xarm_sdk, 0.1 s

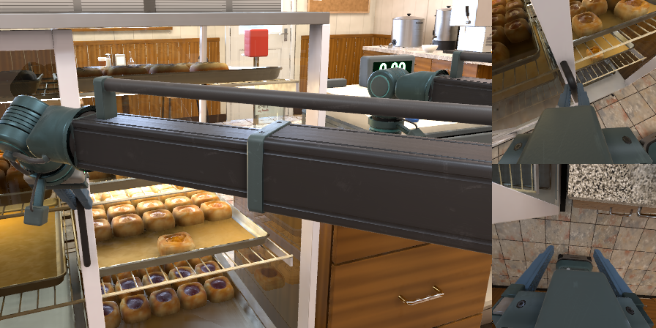R 761 59 931, 0 0 -100, 0 -100 0, 80. L 799 650 1000, 67 -23 -71, -33 -95 0, 12. Camera 12 671 1312, 88 -36 -31, -38 -92 0
right.set_servo_cartesian([761.1, 59.5, 931.1, 180.0, 0.1, 0.0])
right.set_gripper_position(850)
left.set_servo_cartesian([799.4, 650.2, 1000.3, 179.7, -44.9, -18.8])
left.set_gripper_position(125)

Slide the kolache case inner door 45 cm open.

right.set_servo_cartesian([761.2, 60.0, 930.7, 180.0, 0.0, 0.0])
left.set_servo_cartesian([799.5, 663.3, 999.8, 180.2, -44.9, -18.3])
left.set_gripper_position(443)
